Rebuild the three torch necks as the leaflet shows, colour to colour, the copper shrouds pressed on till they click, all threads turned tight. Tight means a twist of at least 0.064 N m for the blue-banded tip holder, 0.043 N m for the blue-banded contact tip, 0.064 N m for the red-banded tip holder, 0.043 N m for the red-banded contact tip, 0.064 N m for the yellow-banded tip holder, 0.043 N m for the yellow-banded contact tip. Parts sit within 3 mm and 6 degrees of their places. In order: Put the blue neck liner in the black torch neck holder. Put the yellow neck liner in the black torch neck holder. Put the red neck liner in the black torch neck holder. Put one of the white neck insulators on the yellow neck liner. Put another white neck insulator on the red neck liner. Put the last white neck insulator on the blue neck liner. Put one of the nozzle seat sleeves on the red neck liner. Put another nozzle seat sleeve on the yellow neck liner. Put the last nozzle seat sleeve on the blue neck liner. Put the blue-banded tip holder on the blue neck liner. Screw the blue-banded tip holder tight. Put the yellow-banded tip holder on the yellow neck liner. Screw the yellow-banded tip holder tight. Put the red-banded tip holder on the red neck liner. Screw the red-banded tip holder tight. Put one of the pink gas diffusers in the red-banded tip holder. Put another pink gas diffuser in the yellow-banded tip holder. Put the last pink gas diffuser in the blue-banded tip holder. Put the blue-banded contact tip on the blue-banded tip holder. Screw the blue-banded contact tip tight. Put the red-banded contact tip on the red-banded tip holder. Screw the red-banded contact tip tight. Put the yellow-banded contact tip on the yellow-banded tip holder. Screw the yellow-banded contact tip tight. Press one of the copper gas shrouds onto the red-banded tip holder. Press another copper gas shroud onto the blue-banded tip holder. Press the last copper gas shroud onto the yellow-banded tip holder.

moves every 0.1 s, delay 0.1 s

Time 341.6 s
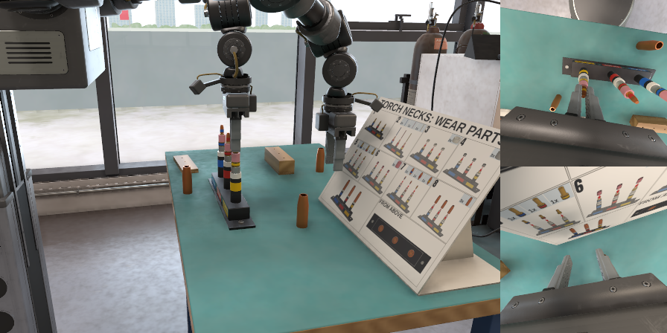C518 R549574477500600500515500401046e510476436 L493564474500600500505500600009e480468528

L500500501500560500500
L500500501500560500500
L500500501500561500500
L500500501500560500500e498491496
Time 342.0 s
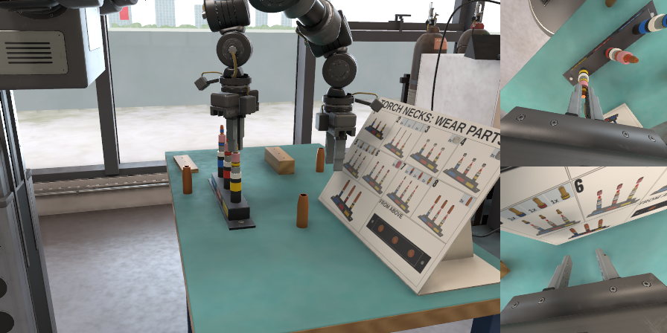C518 R549574477500600500515500401046e510476437 L493564475500600500583500556009e479462526

L499500501500560500500e500499500
L499500501500560500500
L499500501500560500500e500500500
L499500500500560500500e500501499
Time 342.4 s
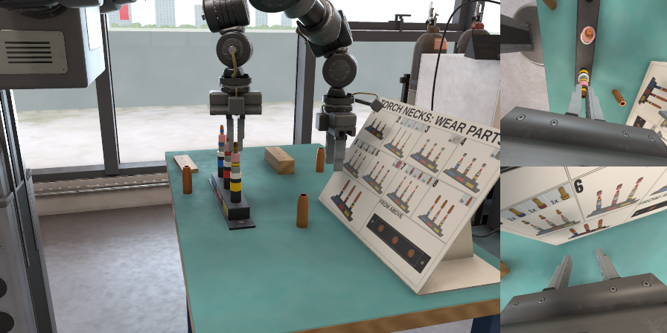C518 R549574477500600500515500401046e510476437 L493564475500600500598500478009e478461525

L499500499500560500500e501504502
L498500499500561500500
L498500500500561500500
L498500501501557500500
